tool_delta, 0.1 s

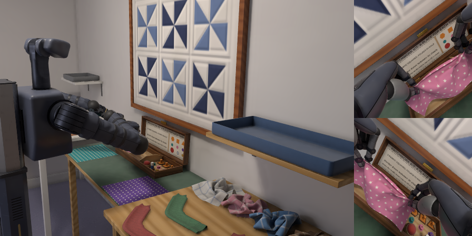R -238 543 1816, 19 94 27, 68 -32 66, 0, tips 19 53 123, 24 66 125, 5 54 125, -10 43 56, -22 42 51. L -322 537 1965, 34 94 3, -87 33 -38, 0, tips 16 -39 126, 18 -52 126, 6 -45 63, -10 -43 56, -22 -42 51. Base. Camera 705, 0 23 97, 100 -1 0

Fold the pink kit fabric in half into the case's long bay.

R501524510495500500500t499512494i499494498m500491496r500500500l501500500 L488478508505500500501t501481493i502519492m500500500r500500500l501501500 B500500500
